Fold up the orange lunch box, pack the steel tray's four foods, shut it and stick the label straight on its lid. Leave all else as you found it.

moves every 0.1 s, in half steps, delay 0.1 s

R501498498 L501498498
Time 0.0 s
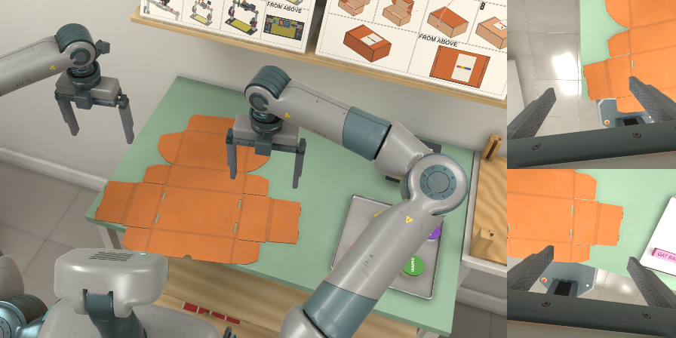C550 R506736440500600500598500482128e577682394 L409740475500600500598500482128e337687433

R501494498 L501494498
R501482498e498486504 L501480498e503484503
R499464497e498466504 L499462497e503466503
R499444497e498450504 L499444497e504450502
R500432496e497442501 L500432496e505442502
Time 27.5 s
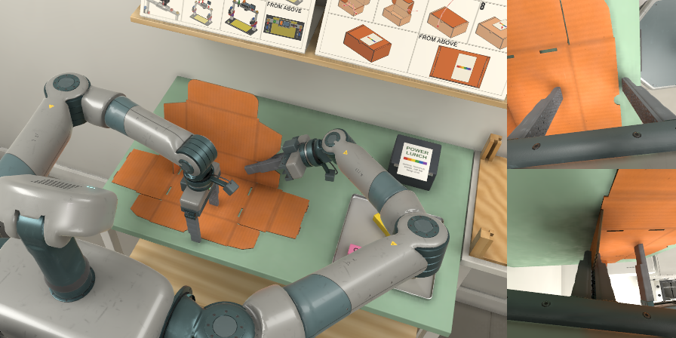C550 R496777481418554519467482407002e579723390 L470787445501600503466503406104e393715481

L510502533496500500500
L510500531493500501500
L508494526485498504500
L506492520480498506500
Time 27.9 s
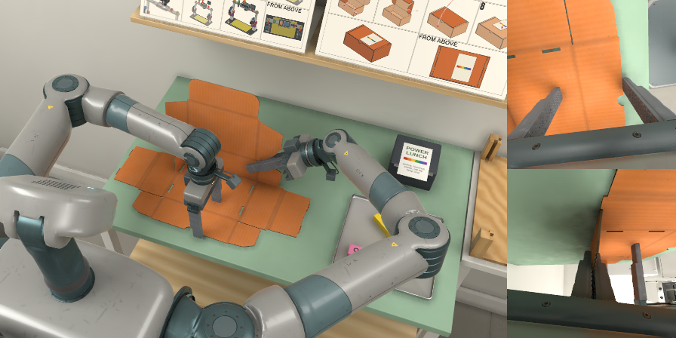C550 R497777483419555522465485407002e579723389 L471787449500600499465499406105e393716481

L505486518472496509500
L505482518466496513500
L505480518461496513500
L504478515462496512500
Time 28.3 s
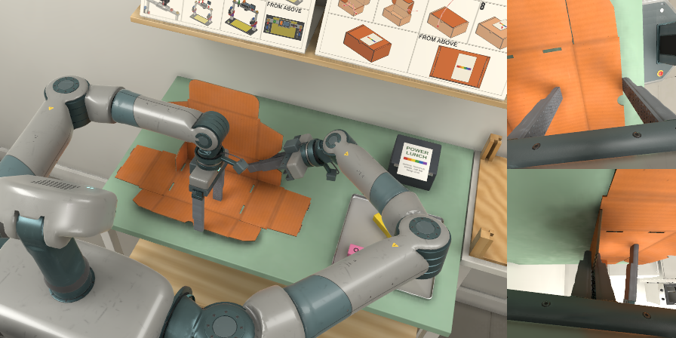C550 R498777483420555523464486408002e579723389 L472784450493598482465481408104e393717481

L500482504474496508500
L496488489490496502486
R492498494 L487488461518498493500
L479486443545498483500
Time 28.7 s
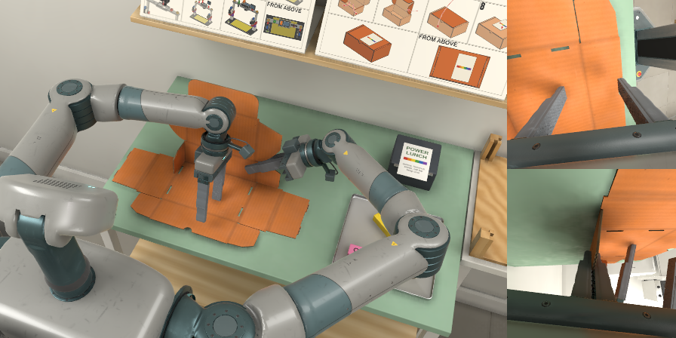C550 R496777482418554519467482407002e579723389 L472782451489595469467467411089e395719480

L480506447560500478500
L484532462561500477500
L494536484546500481500e513488501
L500524500530500487500
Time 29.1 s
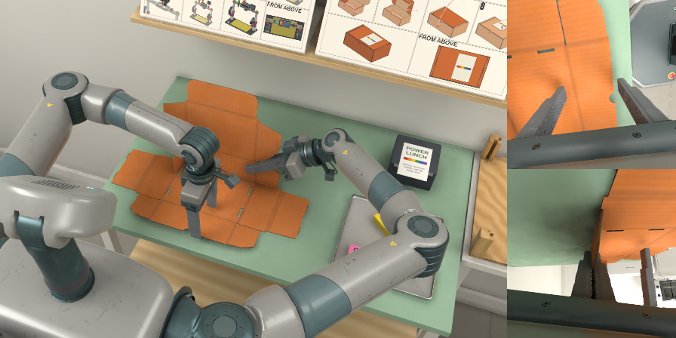C550 R496777481418554519467482407002e579723390 L469784443500600501466500406089e393714481

L505508518521500492500
L508496526521500492500
L510470533533500489500
L512444536545500483493
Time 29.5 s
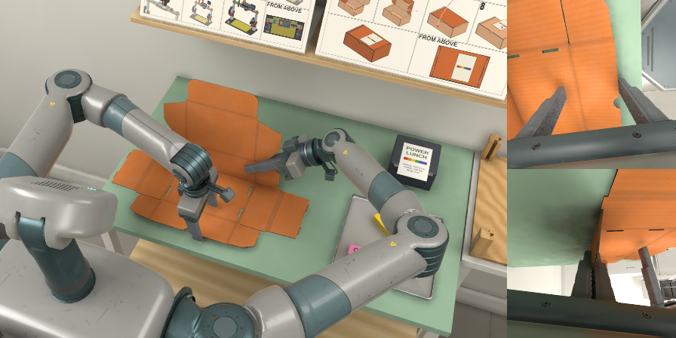C550 R496777482418555519467482407002e579723390 L470785446505599514466515407090e395712480

L514426541540500485500
L518420549524500491475
L522430560
L522444569503498497482
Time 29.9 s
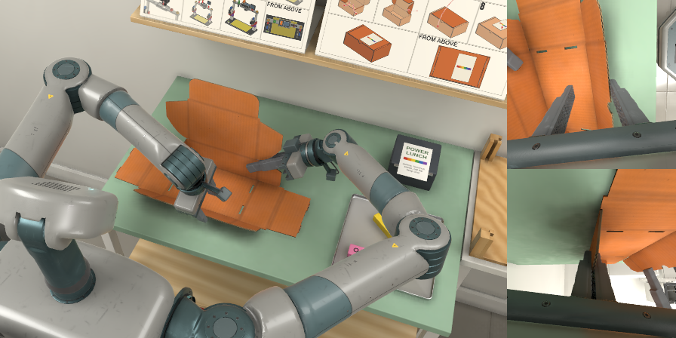C550 R497777482419555522465485408002e579723389 L472775451511594531467533412061e397703480

L523470571
L524496574503498499497
L521520566
L517534556
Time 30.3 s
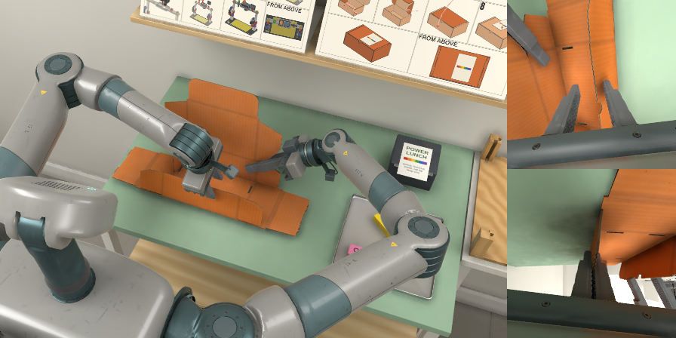C550 R497777482419555520466483408002e579723389 L476771462512594532468534412041e394700480

L513540545
L511540540
L509532530
L505528524
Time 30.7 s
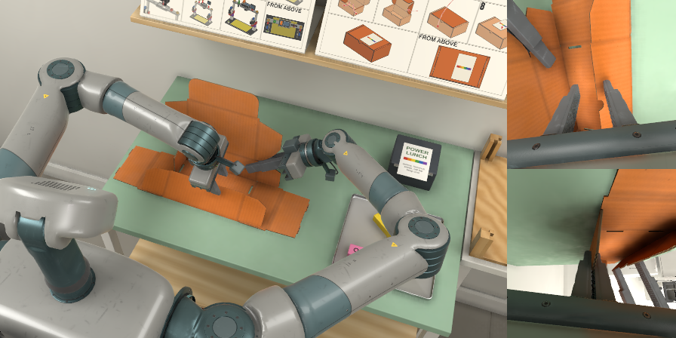C550 R497777483419555521465484408002e579723389 L479776468511594531467533412042e393704480

L504530521
L504530521
L504532521
L502532521505498498500
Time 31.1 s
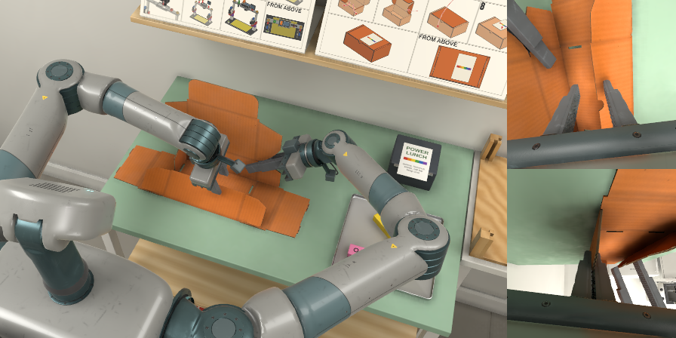C550 R497777482419555522465485408002e579723389 L479776469511595530467532411042e393705481

L503532519
L503532519
L503532519
L503532519
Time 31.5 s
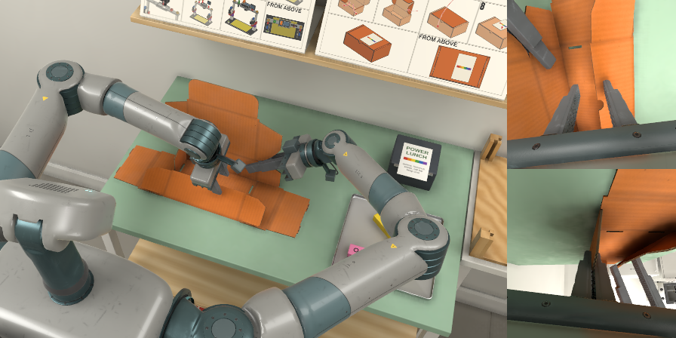C550 R497777483419555522465485408002e579723389 L479777469511595530467532411041e393706481

L502532516
hold
hold
hold
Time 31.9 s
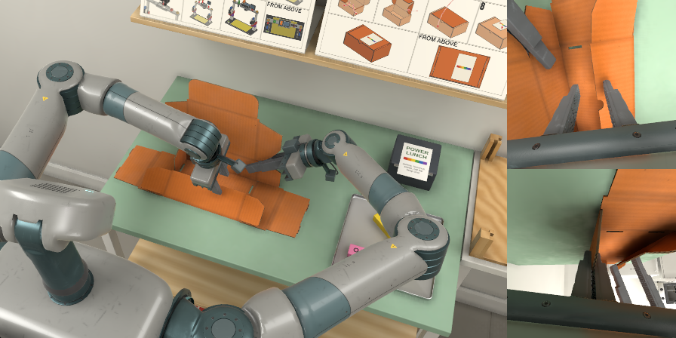C550 R497777483419555522465485408002e579723389 L479777470511595530467532411041e393706481

hold
hold
L502530516
hold
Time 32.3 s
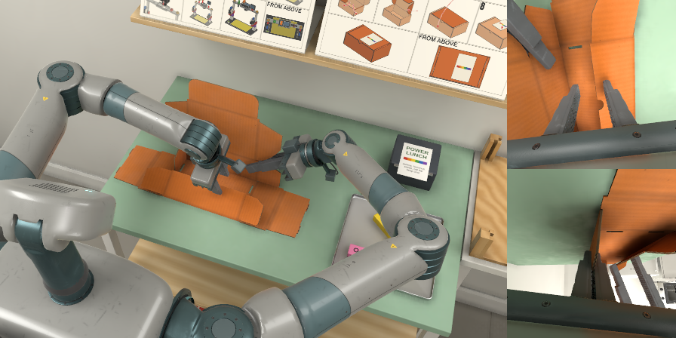C550 R497777483419555522465485408002e579723389 L479778470511595530467532411041e393706481

hold
hold
L501526513
L501524513
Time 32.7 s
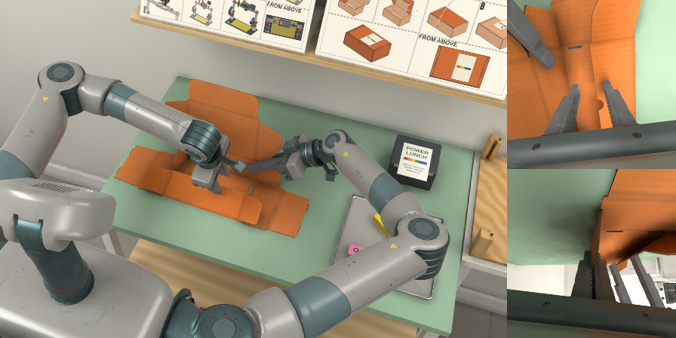C550 R497777483419555522465485408002e579723389 L479778470511595530467532411041e393706481

hold
L500520511
hold
hold
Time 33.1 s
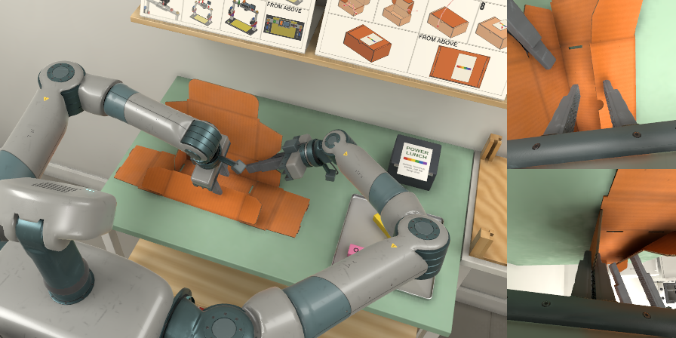C550 R497777483419555522465485408002e579723389 L479778470511595530467532411041e393706481

hold
L500518511
hold
L500518511
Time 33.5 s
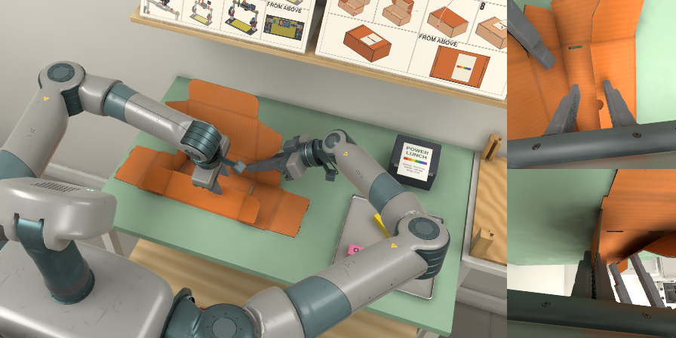C550 R497777483419555522465485408002e579723389 L479778470511595530467532411041e393706481

hold
hold
hold
hold
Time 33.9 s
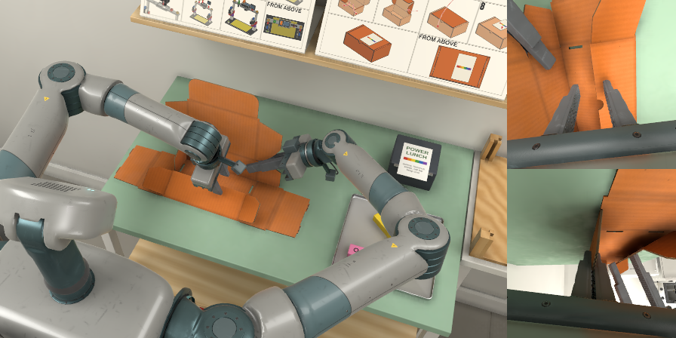C550 R497777483419555522465485408002e579723389 L479779470511595531467533411041e393706481

hold
hold
hold
hold
